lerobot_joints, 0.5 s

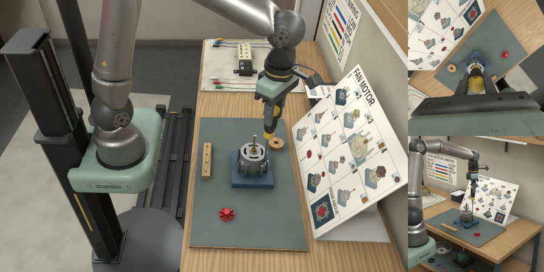R joints -42 13 -60 103 11 70 19, 472 -82 259, 1 -2 -100, -64 -77 1, 31. Torso joints 469. Base. Camera 342 -717 802, -5 72 -69, 100 5 -2
{"j1.pos": -41.6, "j2.pos": 12.8, "j3.pos": -59.8, "j4.pos": 103.1, "j5.pos": 10.9, "j6.pos": 69.7, "j7.pos": 18.9, "grip.pos": 28, "t1.pos": 469.5, "forward.pos": 0.0, "left.pos": 0.0, "turn_left.pos": 0.0}

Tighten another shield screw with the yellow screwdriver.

{"j1.pos": -51.1, "j2.pos": 20.7, "j3.pos": -75.8, "j4.pos": 102.7, "j5.pos": 19.2, "j6.pos": 73.2, "j7.pos": 74.4, "grip.pos": 20, "t1.pos": 469.0, "forward.pos": 0.0, "left.pos": 0.1, "turn_left.pos": 0.0}
